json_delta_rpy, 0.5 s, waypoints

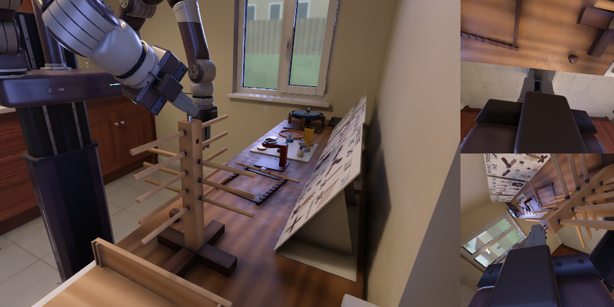R 595 -77 370, 4 80 -59, -28 -56 -78, 0. L 450 147 199, -1 -1 -100, 1 -100 1, 16. Base. Camera 921 -453 469, -49 79 -37, 85 53 2

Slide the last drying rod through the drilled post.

{"right": {"position": {"x": -1.2, "y": 0.9, "z": -6.0}, "rotation": {"roll": -0.5, "pitch": 0.7, "yaw": -0.5}}, "left": {"position": {"x": -2.0, "y": 116.6, "z": -60.0}, "rotation": {"roll": 0.5, "pitch": -0.1, "yaw": -1.8}}}
